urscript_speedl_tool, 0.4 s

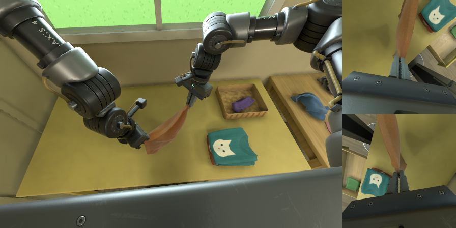R 80 495 371, -15 98 -13, -64 0 76, 5. L -98 494 222, 26 94 23, 65 0 -76, 4. Base. Head -6 57. Camera 1605, 0 84 54, 100 0 0

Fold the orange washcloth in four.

speedl(in_tool([-0.001, -0.002, 0.000, -0.01, 0.02, 0.00]), a=5) # right
rq_move(239) # right
speedl(in_tool([0.000, 0.000, 0.000, 0.00, 0.00, 0.00]), a=5) # left
rq_move(255) # left
set_base([0.000, 0.000, 0.000])
set_head([0.00, 0.00])
